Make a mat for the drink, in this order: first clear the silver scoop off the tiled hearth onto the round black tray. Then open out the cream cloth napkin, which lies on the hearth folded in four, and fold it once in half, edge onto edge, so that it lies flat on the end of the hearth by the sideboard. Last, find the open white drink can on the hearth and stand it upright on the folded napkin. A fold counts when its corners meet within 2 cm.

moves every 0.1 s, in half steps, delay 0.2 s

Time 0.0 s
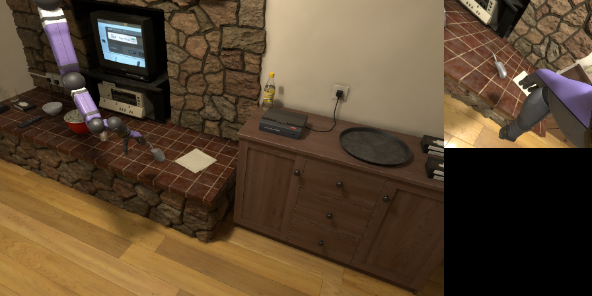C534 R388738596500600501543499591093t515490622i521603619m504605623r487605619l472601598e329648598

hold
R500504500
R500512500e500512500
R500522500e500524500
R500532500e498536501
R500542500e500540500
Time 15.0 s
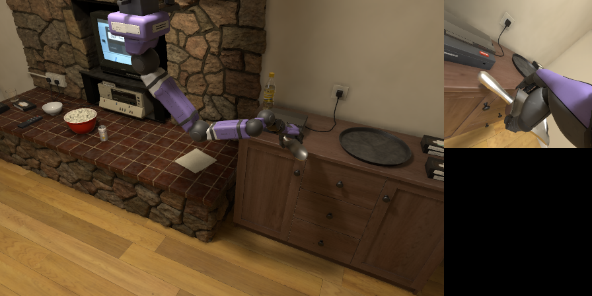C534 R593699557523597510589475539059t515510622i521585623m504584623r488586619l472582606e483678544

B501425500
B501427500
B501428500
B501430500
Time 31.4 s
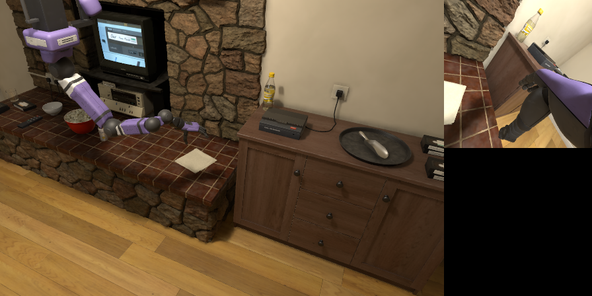C534 R472730610523597510589475537093t515490622i520604619m504598623r488602620l472601599e366709597

Rm502469470r501455457l508449470
Rr501483470l506472472
Rm501496493r501497492l503490481
Rm500498497r501499498l502498495
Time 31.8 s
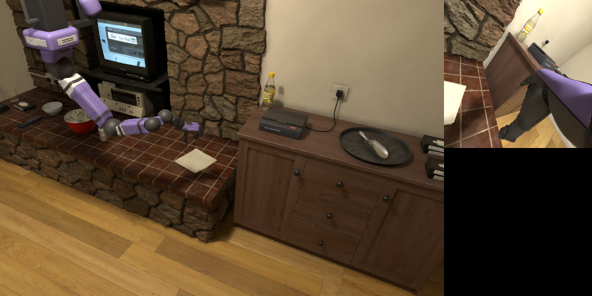C534 R472730610523597510589475537067t515490622i516603619m506539591r490533585l479538585e366709597

R505506514503502500500t499509500i499493502r501500498l502498494
R515518541506504501500t499513500i499489503
R522530568508506504500t500512500
R527540584509508506500t500511500i500491502r500500499l501500499
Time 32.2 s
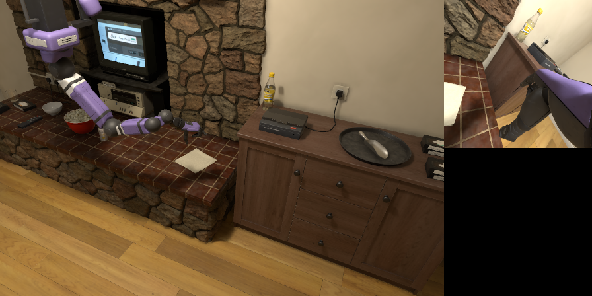C534 R473730611523597511590474536060t515494622i515600620m506536587r491531579l481533573e366709597

R525546588510510507500t500505500i500497501
R517554591510512507500t500504500i500497501
R507562589506512508500i500497501
R500568584504512509500t500499500i500499500
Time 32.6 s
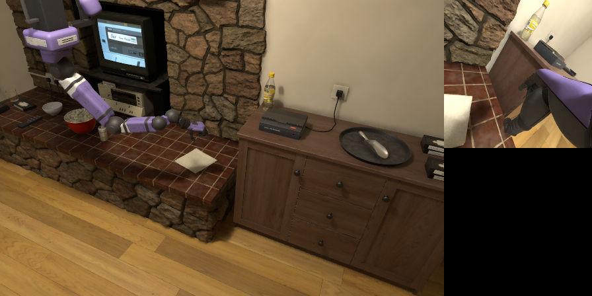C534 R478739629519597517593477529043t515506622i515591622m506536587r492532578l481532571e366711606

R492570580501512509500t500507500i500491501m500499498r500499498l501500498
R485572575498514511500t500499500i500497500m500500499r499500500l501500500
R476576572497514512500t500509500i500489501m500499498r500499498l501500498
R467578566494514512500t500498500i500503500m500501501r500500501l500500501
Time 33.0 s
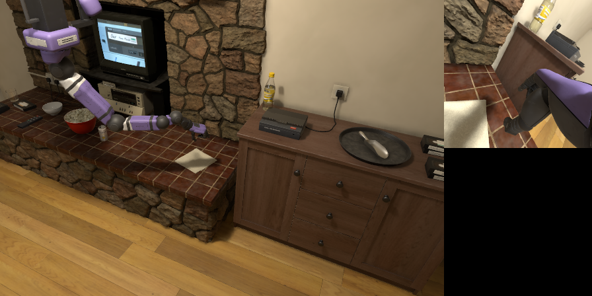C534 R478753646514597517596483520037t515509622i515586623m506536586r492531577l482532570e364713617

R458580558491512511500
R449580552489512513500
R446576544487512512500
R441576538487512512500
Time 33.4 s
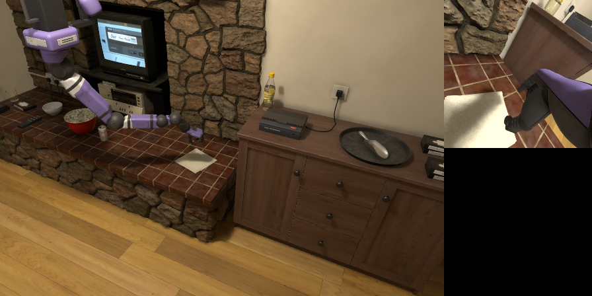C534 R470769659506599512599492512037t515509622i515586623m506536587r492531578l481532570e360715626

R442564530485510511500
R454548519489508508500
R473528510494504505500
R490512503497502502500
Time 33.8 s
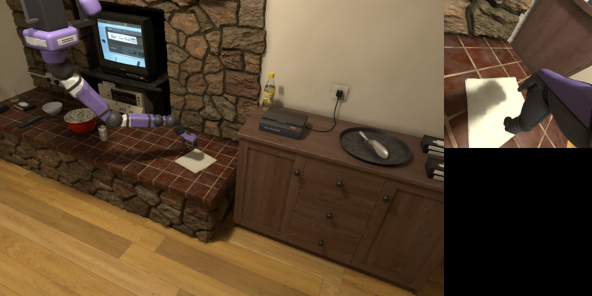C534 R458784666499600502600501504039t515508622i515587623m506536587r492531578l481532570e354717634

hold
R501500502
hold
R502518499
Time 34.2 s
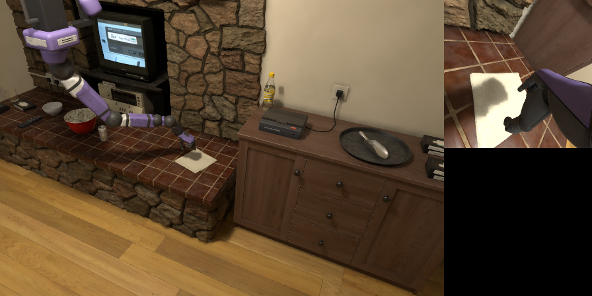C534 R455786666497600500600503503039t515508622i515587623m506536587r492531578l481532570e353718636

R507550500
R510568500
R510564500499498498500
R506552501
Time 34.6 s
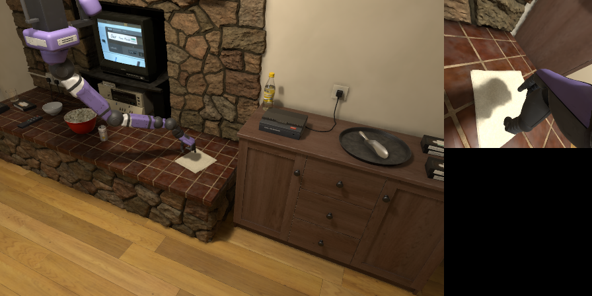C534 R456793666497600500600503503039t515508622i515587623m506536587r492531578l481532570e355716636

R502542499
R500534500
R502530499
R500524500
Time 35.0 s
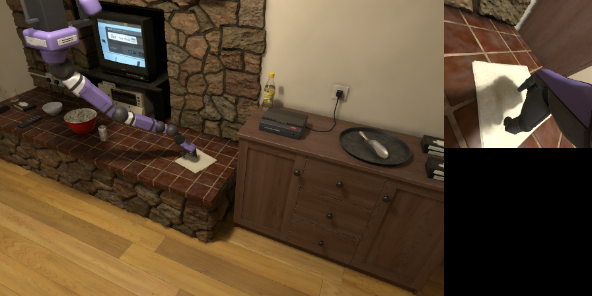C534 R457803666497600499600503504039t515508622i515587623m506536587r492531578l481532570e362711639

hold
hold
hold
hold
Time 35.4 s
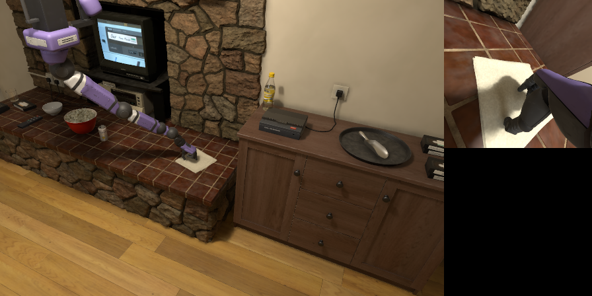C534 R457807666498600500600502503039t515507622i515587623m506536587r492531578l481532570e368706641

R497506500
R497508500
hold
Rt501500500i500501500
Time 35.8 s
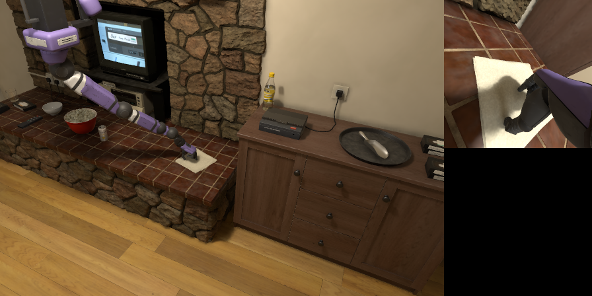C534 R458807666498600500600502503040t515507622i515587623m506536587r492531578l481532570e368706641

hold
hold
R481510491500498500500t501501500
R468510486500496500500i499502500
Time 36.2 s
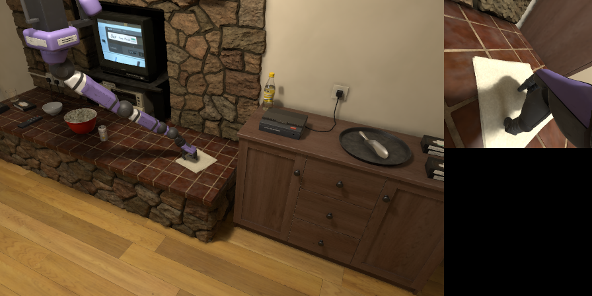C534 R458807667498600500600502503040t515507622i515587623m506536587r492531578l481532570e369704641

R456508480
R449508478498494501500i500499500
R442508475500490500500t500506500i501491501m500499498r500500498l501500499
R434508471500490500500t500513499i501483501m500498496r500499496l502499496
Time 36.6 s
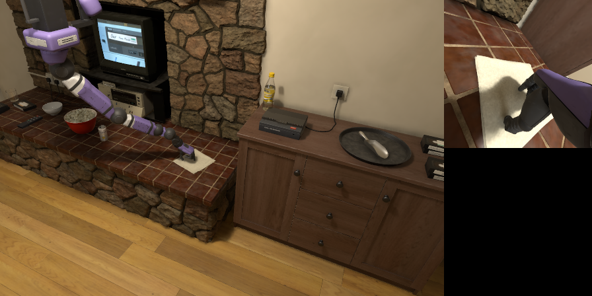C534 R453807664498600500600502505039t516509622i515589622m506536587r492531578l481532570e360713637

R430508469500490500500t500520498i501477500
R432508471498490501500t500510499i501486500m500498496r500499496l502499496
R432510468500490503500t499501500i500496500m500498496r500499496l502499496
R433510469500490503500t499499501i500498500m500498496r500499496l501499496
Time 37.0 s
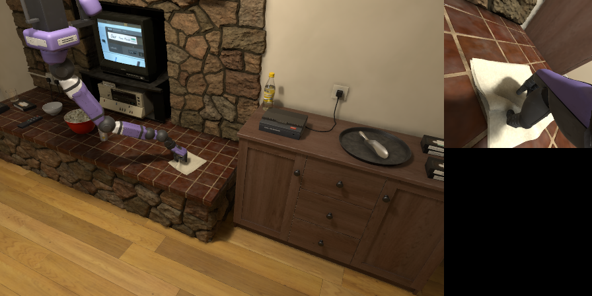C534 R442807659499600500599501513016t516524620i515574623m506535583r492530575l483531567e344723630

R430510469500490503500m501499496r500499496l501500496
R429510470500490503500m500499496r500499496l500500498
R430510469500490503500t499502500i500494499m500500498r500500497l500501500
R430510469500490503500m500501501r500501499l500501502
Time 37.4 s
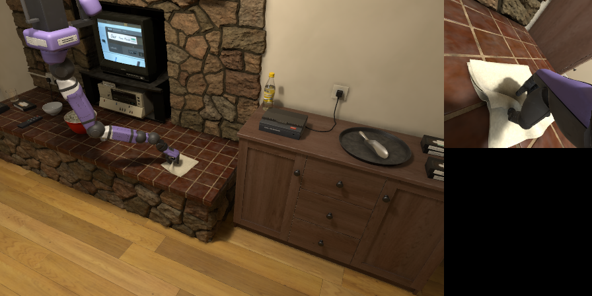C534 R430807654499600500598501519013t516526621i515573623m507533579r492529571l484530562e330728623

R430510469498490504500t499500501i500496500m500502503r500501501l500501504
R429510467498490504500i500498500m500502504r499501502l500501504
R430510469500490503500t500498501m500501504r499500503l500501504
R432510471500490503500t500499501l500501504
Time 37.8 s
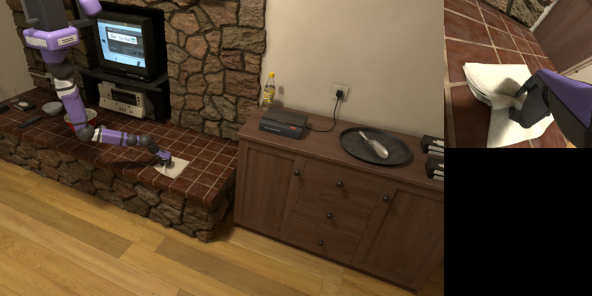C534 R417807648499600499596501526009t515528621i515571623m507534579r492530571l483531563e317730618

R438510473500490503500i501496500m500501503r500500502
R453510480
R472510488i500497500l500500502
Rt500498501
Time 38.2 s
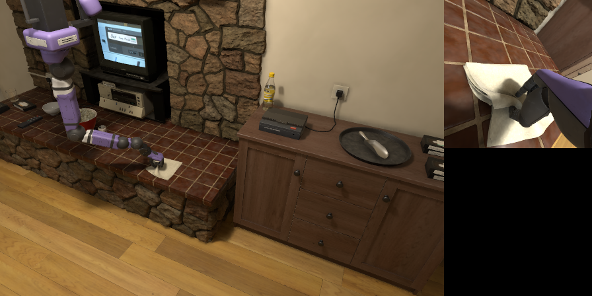C534 R406807643499600500595501533007t516530621i515570623m507535583r491530575l482532567e305731616

Rm500500501
Rr500501500
R490508497t499495501i501500500l500501502
Rt499487502i500509500m500501501r500500501
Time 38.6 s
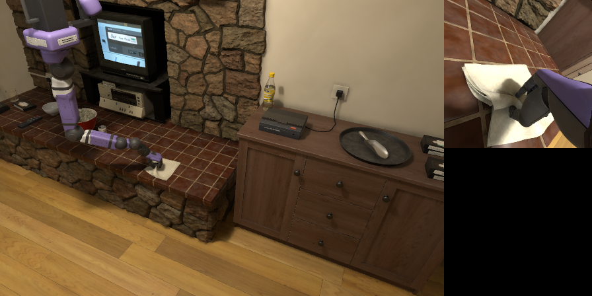C534 R405807642499600500594501533007t515531621i515569623m507535584r492530576l482531568e303730616

Rt499478502i500518500m500501502r500500502l500501502
Rt500476501i500520499
R493508497t500477500i500518498l500500502
Rt501481499i501512498
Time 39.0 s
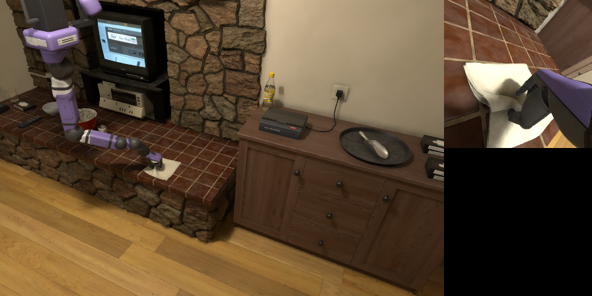C534 R405806642498600500594502533022t515521622i515579623m507536586r492531578l482532569e303730616

Rt500486499i500508499
Rt500490499
Rt500504501i500493501m500500499r500500498l501500499
R494504499t501517501i501482502m500498496r500499496l502499497
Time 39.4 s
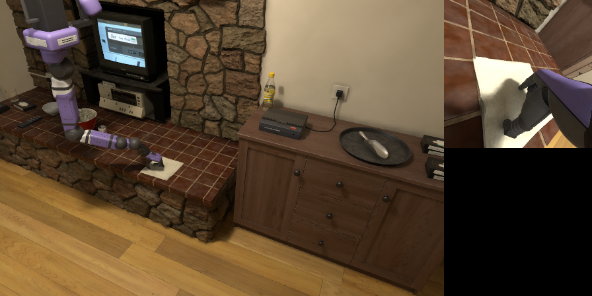C534 R404807642498600499594502533047t515502621i515592622m507536586r492531578l481532571e303730616

R494488499t501526499i501474501l502499496
R492466496t501524498m500498496r500499496l502499496
R488456494500508500500t501511498i501490499m500498496r500499496l502499496
R486464491500520500500t499488501i499515500m499502504r500501503l499502504
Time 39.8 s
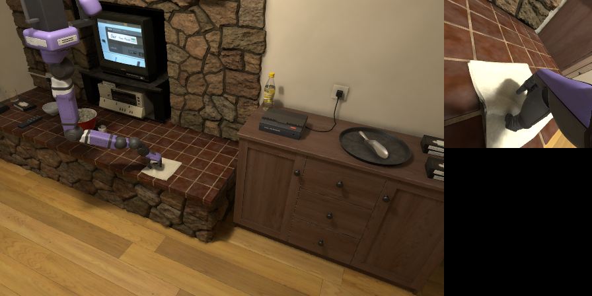C534 R404805642498600499594503533020t516519622i516573623m507535583r492530575l483531567e302730616

R479476488500528500500t499479501i499523499r500501503l499502504
R482488489500524500500t499481501m500503504
Rt500490500m500501502r499500501l500501502
hold
